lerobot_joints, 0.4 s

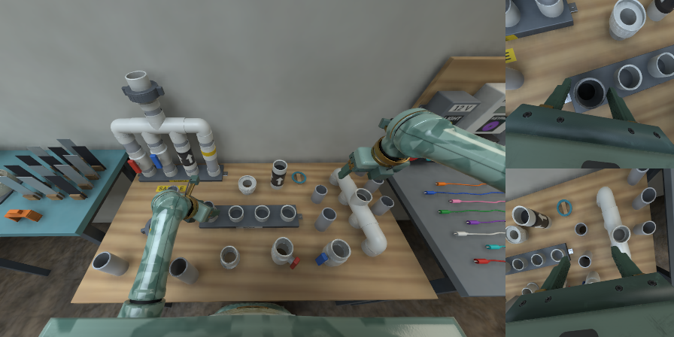R joints 63 64 -63 119 95 -100 83, 457 -305 981, 27 1 -96, -1 -100 -1, 77. L joints 3 -2 -4 108 39 -93 2, 448 162 798, 44 -25 -86, -49 -87 0, 66. Torso joints 364. Base. Head 0 50. Camera 134 0 1397, 64 0 -77, 0 -100 0
{"right_j1.pos": 62.7, "right_j2.pos": 64.3, "right_j3.pos": -62.9, "right_j4.pos": 118.9, "right_j5.pos": 95.5, "right_j6.pos": -100.4, "right_j7.pos": 82.9, "right_grip.pos": 70, "left_j1.pos": 3.1, "left_j2.pos": -1.5, "left_j3.pos": -3.9, "left_j4.pos": 107.5, "left_j5.pos": 39.1, "left_j6.pos": -92.5, "left_j7.pos": 1.7, "left_grip.pos": 60, "t1.pos": 364.4, "forward.pos": 0.0, "left.pos": 0.0, "turn_left.pos": 0.0, "pan.pos": -0.1, "tilt.pos": 50.0}

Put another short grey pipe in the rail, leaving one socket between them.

{"right_j1.pos": 54.6, "right_j2.pos": 66.4, "right_j3.pos": -60.3, "right_j4.pos": 106.0, "right_j5.pos": 82.5, "right_j6.pos": -83.1, "right_j7.pos": 68.6, "right_grip.pos": 64, "left_j1.pos": 5.4, "left_j2.pos": -3.1, "left_j3.pos": 1.4, "left_j4.pos": 119.6, "left_j5.pos": 49.7, "left_j6.pos": -113.8, "left_j7.pos": 9.9, "left_grip.pos": 60, "t1.pos": 364.5, "forward.pos": 0.0, "left.pos": 0.1, "turn_left.pos": 0.0, "pan.pos": -0.1, "tilt.pos": 50.0}
